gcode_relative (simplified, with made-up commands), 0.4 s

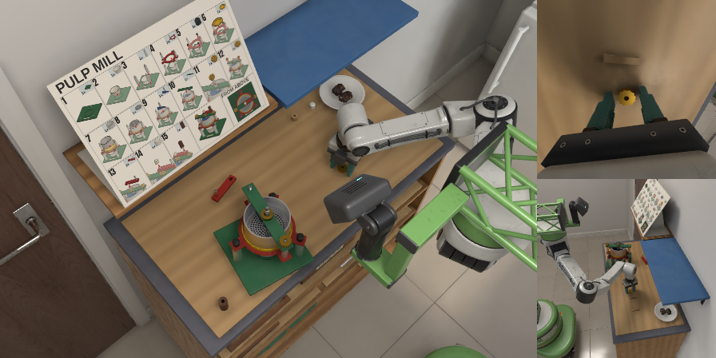R 754 -133 26, 0 0 -100, -97 -26 0, 44. Base. Camera 259 621 1359, 39 -36 -85, -67 -74 0

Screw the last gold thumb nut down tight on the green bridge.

G91 G1 X-0.3 Y0.3 Z-1.4 A0.0 B0.0 C0.0 S4.1
